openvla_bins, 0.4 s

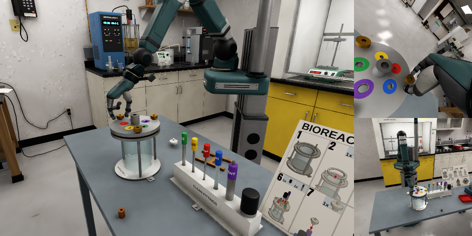R -219 -11 807, -2 94 35, -82 19 -54, 21, tips 15 22 124, 15 71 125, 7 44 74. Base. Camera 478, 1 -94 -35

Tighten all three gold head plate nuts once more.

129 129 127 145 90 133 56 128 128 128 128 128 128 128 128 128 128 128 128
